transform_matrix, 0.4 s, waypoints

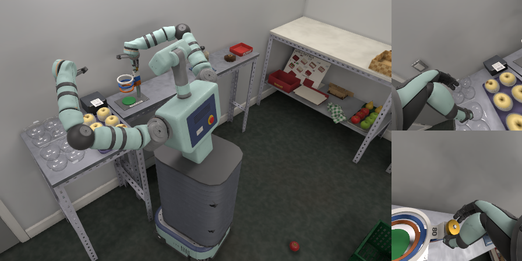R 561 -197 1061, 0 0 -100, 58 -82 0, 41, tips 13 13 104, 17 66 105, 3 66 105. L 468 304 1201, 0 -17 -99, -100 0 0, 58, tips 12 -4 104, 18 -75 105, 3 -75 106. Base. Camera -575 878 1947, 40 -62 -67, -83 -56 1
right matrix: 0.816 0.578 0.001 0.561 0.578 -0.816 -0.001 -0.197 0.000 0.001 -1.000 1.061; gripper: 0.041; thumb: 0.013 0.013 0.104; index: 0.017 0.066 0.105; middle: 0.003 0.066 0.105
left matrix: 0.004 -1.000 0.004 0.468 -0.985 -0.005 -0.171 0.304 0.171 -0.003 -0.985 1.201; gripper: 0.058; thumb: 0.012 -0.004 0.104; index: 0.018 -0.075 0.105; middle: 0.003 -0.075 0.106
base: 0.000 0.000 0.000

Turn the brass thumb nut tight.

right matrix: 0.821 0.571 0.001 0.557 0.571 -0.821 0.001 -0.176 0.001 0.000 -1.000 1.061; gripper: 0.040
left matrix: 0.004 -1.000 0.004 0.469 -0.985 -0.005 -0.170 0.305 0.170 -0.003 -0.985 1.201; thumb: 0.013 -0.004 0.104; index: 0.018 -0.074 0.105; middle: 0.003 -0.074 0.105
